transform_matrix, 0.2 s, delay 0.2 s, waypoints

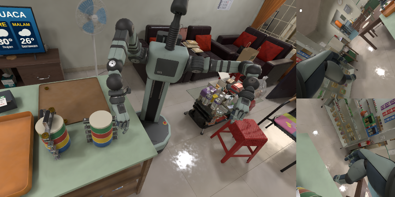R 617 -211 242, 13 -15 -98, 77 64 1, 36, tips 12 6 104, 13 73 105, 5 37 62, -8 34 55. L 541 303 316, 31 -15 -94, -85 39 -35, 25, tips 12 -13 104, 13 -65 105, 5 -36 62, -8 -34 55. Base. Camera 1028 -146 810, -74 6 -67, -6 99 15
right matrix: -0.625 0.769 0.134 0.617 0.754 0.640 -0.151 -0.211 -0.201 0.007 -0.980 0.242; gripper: 0.036; thumb: 0.012 0.006 0.104; index: 0.013 0.073 0.105; middle: 0.005 0.037 0.062; ring: -0.008 0.034 0.055
left matrix: -0.420 -0.851 0.315 0.541 -0.908 0.391 -0.153 0.303 0.007 -0.350 -0.937 0.316; gripper: 0.025; thumb: 0.012 -0.013 0.104; index: 0.013 -0.065 0.105; middle: 0.005 -0.036 0.062; ring: -0.008 -0.034 0.055
base: 0.000 0.000 0.000

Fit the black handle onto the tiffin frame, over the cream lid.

right matrix: -0.645 0.755 0.121 0.588 0.745 0.656 -0.119 -0.258 -0.169 0.013 -0.986 0.242; gripper: 0.051; thumb: 0.012 -0.005 0.104; index: 0.013 0.083 0.105
left matrix: -0.422 -0.850 0.316 0.541 -0.906 0.394 -0.151 0.302 0.004 -0.350 -0.937 0.316; index: 0.013 -0.066 0.106
